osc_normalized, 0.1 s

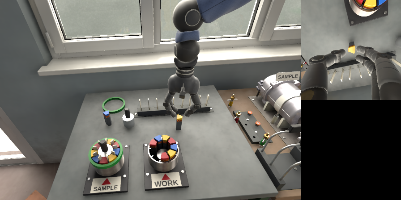R 672 -255 100, 0 0 -100, 73 69 0, 30, tips 0 -27 177, 15 26 178, -15 25 178. Base. Camera 281 110 593, 67 -39 -63, -53 -85 -4

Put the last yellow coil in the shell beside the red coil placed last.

[-0.002, 0.008, -0.012, 0.000, -0.001, 0.014, 0.60, 0.000, 0.000, 0.000, 0.000, 0.000, 0.000, 0.000, 0.000, 0.000, 0.000, 0.000, 0.000]
